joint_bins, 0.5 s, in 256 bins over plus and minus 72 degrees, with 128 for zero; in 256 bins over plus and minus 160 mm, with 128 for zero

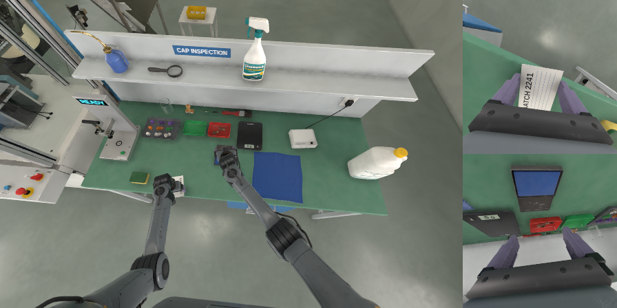R joints 26 -11 -42 47 14 -36 22, 618 77 150, 66 17 -73, -22 97 3, 89. L joints 1 -2 17 70 7 -70 -9, 391 340 13, 0 0 -100, -25 97 0, 76. Torso joints 716. Base. Camera 220 5 977, 41 4 -91, 9 -100 0

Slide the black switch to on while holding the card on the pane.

128 128 128 128 128 128 128 241 126 128 127 134 128 125 127 197 128 128 128 128
